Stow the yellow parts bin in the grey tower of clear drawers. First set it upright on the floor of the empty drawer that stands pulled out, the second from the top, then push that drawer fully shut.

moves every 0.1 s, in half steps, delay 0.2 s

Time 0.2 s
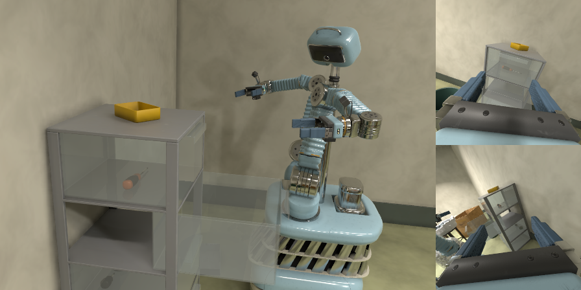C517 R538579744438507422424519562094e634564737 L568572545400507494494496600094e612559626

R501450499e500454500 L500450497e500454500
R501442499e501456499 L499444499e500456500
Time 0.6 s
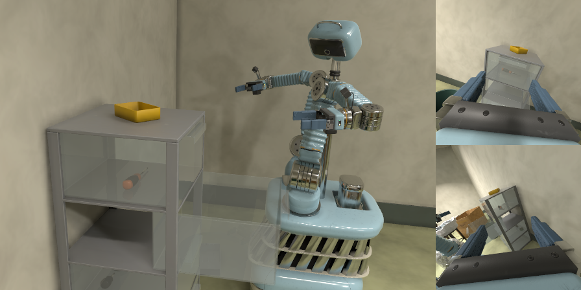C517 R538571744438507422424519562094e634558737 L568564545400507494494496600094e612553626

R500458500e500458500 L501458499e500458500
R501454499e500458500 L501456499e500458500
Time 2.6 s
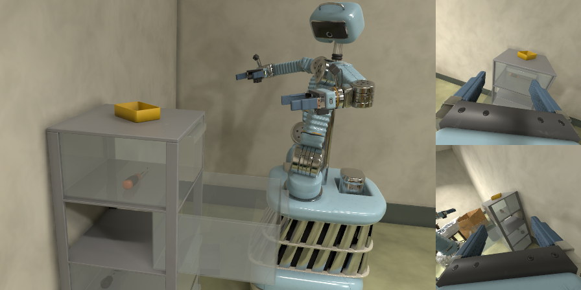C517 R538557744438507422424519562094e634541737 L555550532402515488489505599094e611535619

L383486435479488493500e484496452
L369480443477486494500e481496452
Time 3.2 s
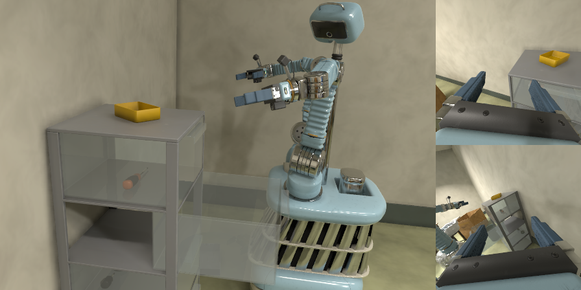C517 R538557744438507422424519562094e634541737 L517546514405518473479528594094e606534604

L351440516481484512500
L358436532487484515500
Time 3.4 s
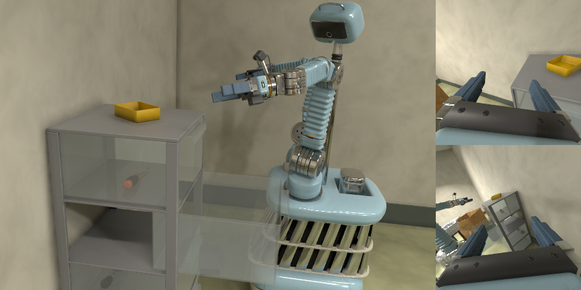C517 R538556743438507422424519562094e634541737 L501541512406514467474535590094e602534598

L371432548493482518500
L388434557500482520500
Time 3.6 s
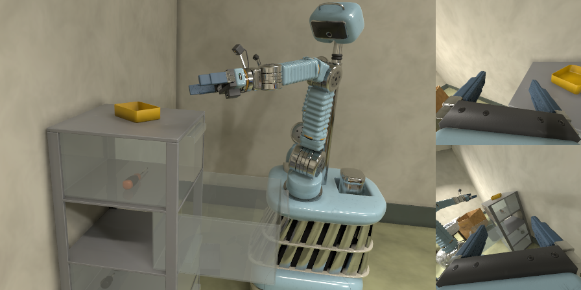C517 R538556743438507422424519562094e634541737 L485536514408508462468539586094e598535593

L409436564507480518500
L427444563514480517500
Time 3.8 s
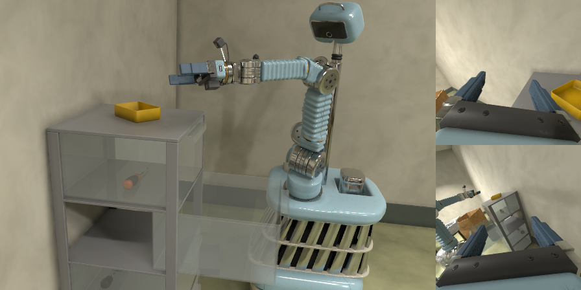C517 R538557743438507422424519562094e634541737 L472529520410501456460538583094e594536588

L444460560521480513500
L460480550527480507500
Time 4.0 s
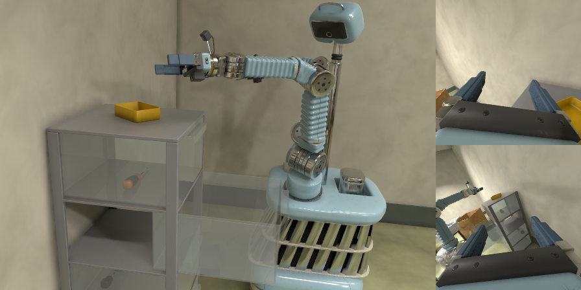C517 R538557743438507422424519562094e634541737 L463524526414498450452533581094e589537583

L473502543531480500500
L484524538537480495500e445524472
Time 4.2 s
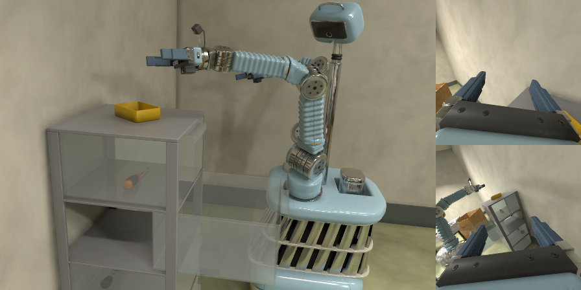C517 R538557744438507422424519562094e634541737 L457521532417499444445524580094e584539579

L490542535540482489500e445528472
L498556530540482484500e447528477
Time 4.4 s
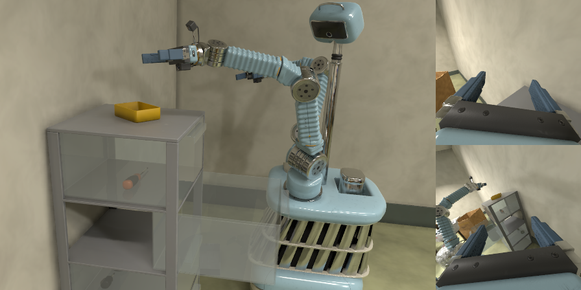C517 R538556744438507422424519562094e634541737 L455522537422507438440515578094e578541577

L501564535540486478500e445526484
L507566533537488475500e449526488
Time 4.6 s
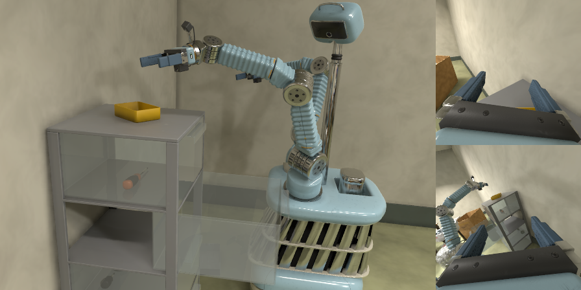C517 R538556744438507422424519562094e634541737 L454527540426519435435506576094e573544574

L511568534533492474500e452526491
L512564536530494474500e456526492
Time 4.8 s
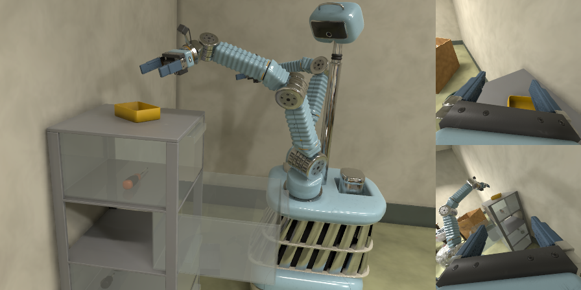C517 R538556744438507422424519562094e634541737 L454534544432534436432501573094e567546572

L514556537529496475500e459522495
L515548533524498476500e465518498
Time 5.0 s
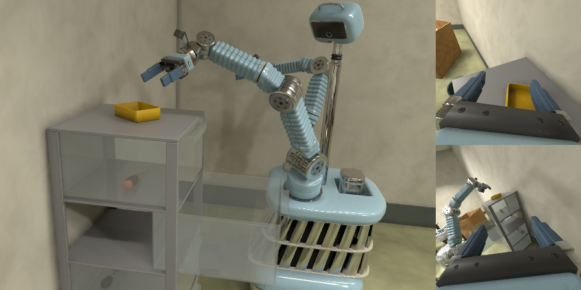C517 R538557744438507422424519562094e634541737 L455541547437548439430500571094e563549571

L517540529519498479500e470516501
L514532523516498482500e476514501
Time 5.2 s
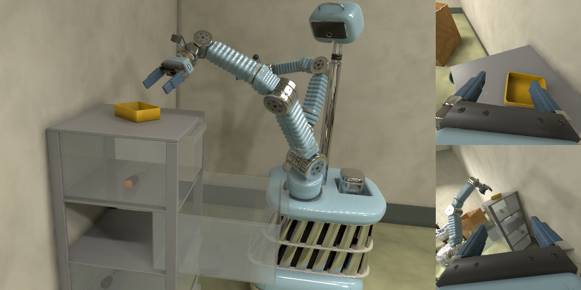C517 R538556744438507422424519562094e634541737 L456547551443559443429499570094e559551571

L510522519511500486500e482510501
L508512511507500493500e489508500
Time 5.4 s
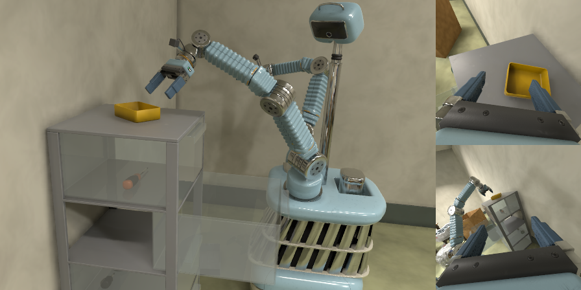C517 R538557744438507422424519562094e634541737 L457551554447566447429500570094e556553571

L506504506503500497500e496504501
L503498500
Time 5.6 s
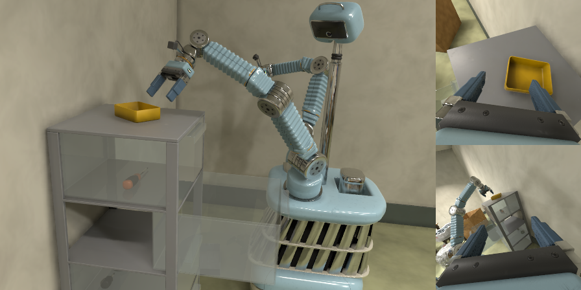C517 R538556744438507422424519562094e634541737 L458554556450571450429500570094e554554571

hold
hold
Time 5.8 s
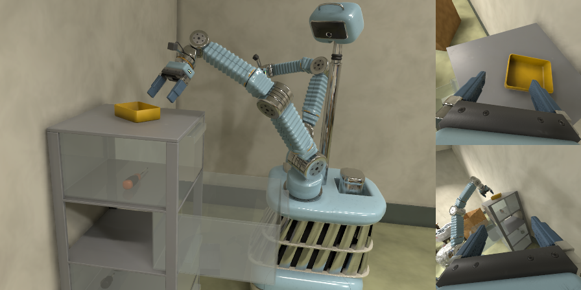C517 R538556744438507422424519562094e634542737 L459554556451571450429500570094e554554571

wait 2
L503496500
L504494499
hold
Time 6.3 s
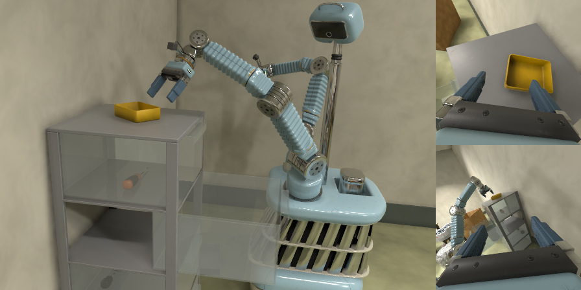C517 R538556744438507422424519562094e634541737 L458554556451571450429500570094e553554571

hold
hold
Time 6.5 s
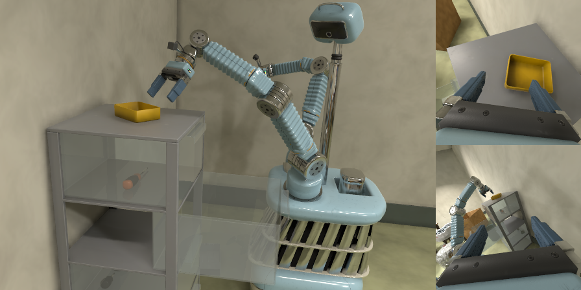C517 R538556744438507422424519562094e634541737 L459554556451571450429500570094e554554571

L500500497501500499486
L496506493504500496460
L487518487504500496466
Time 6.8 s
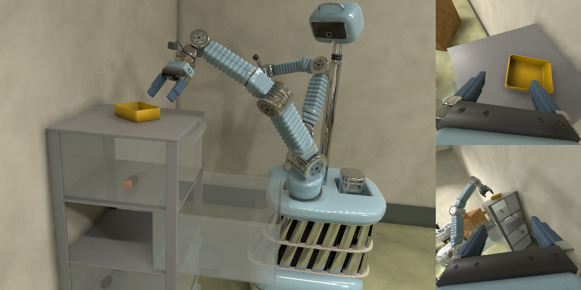C517 R538556744438507422424519562094e634541737 L459554556451571450429500570094e554554571

L480528480504500496462
L479532476
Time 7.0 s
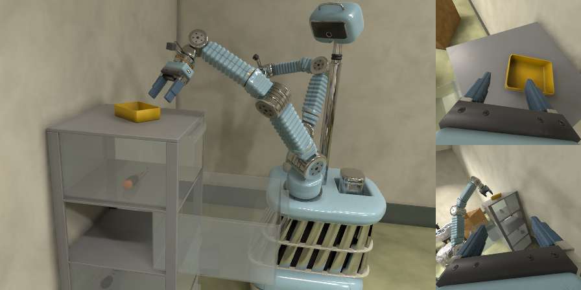C517 R538556744438507422424519562094e634541737 L458555555452573451429500570066e552555571

L480532477501500499482
L483528480
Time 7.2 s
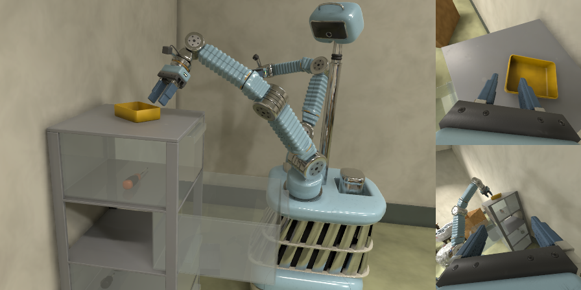C517 R538556744438507422424519562094e634541737 L455559553453575452429500570037e550557571

L485526481
L489520486
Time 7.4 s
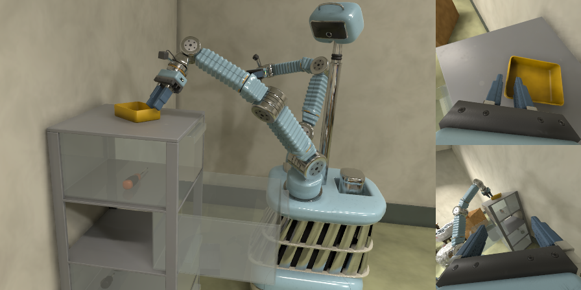C517 R538556743438507422424519562094e634541737 L453562550454575453429500570026e549558570

L493512490
hold
